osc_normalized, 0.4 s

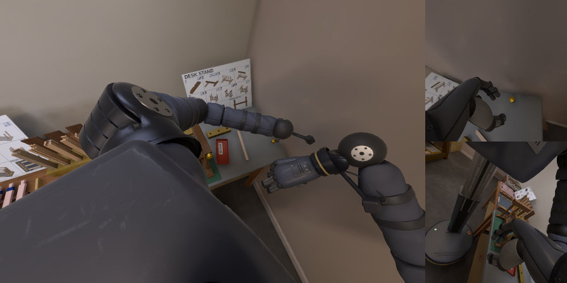R 309 21 324, -4 0 -100, -88 48 4, 29, tips 15 25 124, 24 69 125, 6 69 125, -10 41 66, -21 39 59. L 573 174 161, 6 -3 -100, -91 -42 -5, 38, tips 15 -20 124, 23 -73 125, 7 -74 125, -10 -40 66, -22 -39 59. Base. Head 54 61. Camera 89 52 801, 28 39 -88, 81 -59 0

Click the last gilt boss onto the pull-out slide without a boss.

[0.000, 0.000, 0.000, 0.000, 0.000, 0.000, 0.39, 0.000, 0.000, 0.000, 0.000, 0.000, 0.000, 0.000, 0.000, 0.000, 0.000, 0.000, 0.000, 0.000, 0.000, 0.000, 0.222, 0.118, -0.291, -0.105, -0.090, 0.426, 0.20, 0.000, 0.000, 0.000, 0.000, 0.000, 0.000, 0.000, 0.000, 0.000, 0.000, 0.000, 0.000, 0.000, 0.000, 0.000, 0.000, 0.000, 0.000, 0.000, 0.000]
